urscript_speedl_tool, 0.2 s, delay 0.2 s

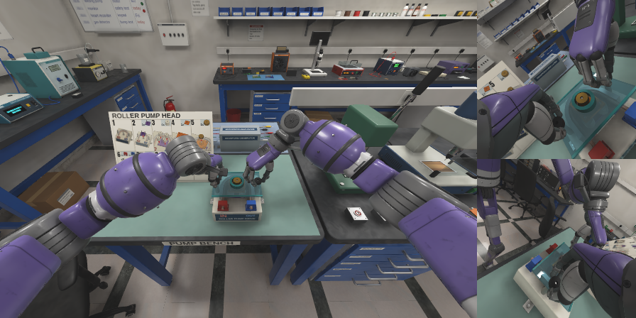R 68 419 364, 0 100 -1, -96 0 -28, 20, tips 15 28 124, 24 62 125, 6 64 126, -10 40 66. L -78 418 364, 0 100 0, -20 0 -98, 19, tips 16 -30 124, 24 -64 125, 6 -64 125, -10 -40 65. Base. Head 0 41. Camera 546, 0 66 75, 100 0 0

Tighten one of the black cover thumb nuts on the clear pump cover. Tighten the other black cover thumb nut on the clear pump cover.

speedl(in_tool([0.003, 0.001, -0.002, 0.01, -0.02, 1.98]), a=5) # right
rq_move(249) # right
set_thumb([0.001, 0.006, -0.001]) # right
set_index([0.000, -0.007, 0.000]) # right
set_middle([-0.002, -0.007, -0.001]) # right
set_ring([0.000, 0.000, -0.009]) # right
speedl(in_tool([0.000, 0.003, 0.000, 0.00, -0.01, 1.99]), a=5) # left
rq_move(247) # left
set_thumb([0.000, 0.000, 0.000]) # left
set_index([0.000, 0.000, 0.000]) # left
set_middle([0.000, 0.006, -0.001]) # left
set_ring([0.000, 0.000, -0.006]) # left
set_base([0.000, 0.000, 0.00])
set_head([0.00, 0.00])
